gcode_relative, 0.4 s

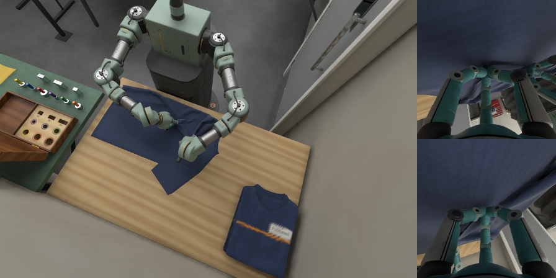R 419 110 827, -39 25 -88, -87 20 45, 0, tips 0 -8 144, 5 2 143, -5 0 142. L 493 237 831, -41 -22 -88, 31 -95 9, 0, tips 0 9 144, 6 -4 142, -4 -4 142. Base. Camera 774 414 1822, -32 -8 -94, -36 93 4

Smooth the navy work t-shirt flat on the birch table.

T1 G91 G1 X0.2 Y0.3 Z-0.6 A0.0 B0.1 C0.5 S14.5
T1 M100 (thumb) 0.0 -30.3 16.7
T1 M100 (index) 34.2 19.6 25.0
T1 M100 (middle) -33.8 19.7 24.2
T2 G91 G1 X0.6 Y0.1 Z-0.9 A0.0 B0.0 C0.0 S17.0
T2 M100 (thumb) 0.0 29.5 15.9
T2 M100 (index) 33.2 -19.4 23.9
T2 M100 (middle) -34.0 -19.4 23.8
